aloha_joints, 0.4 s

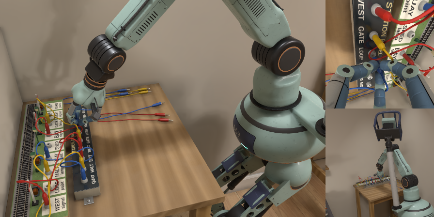R joints -2 25 99 -35 26 56, 586 -36 81, 40 -23 -89, 81 -36 46, 6, tips 0 -11 146, 8 4 146, -11 6 147. Torso joints 193. Base. Camera 557 744 612, -24 -80 -55, -96 29 0
[-0.042, 0.443, 1.719, -0.614, 0.452, 0.974, 0.04, 0.000, -0.011, 0.146, 0.008, 0.004, 0.146, -0.011, 0.006, 0.147, 0.193, 0.000, 0.000, 0.000]

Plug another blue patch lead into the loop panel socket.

[-0.042, 0.456, 1.723, -0.632, 0.440, 0.993, 0.00, 0.000, -0.001, 0.141, -0.006, -0.004, 0.138, 0.005, -0.003, 0.138, 0.193, 0.000, 0.000, 0.000]
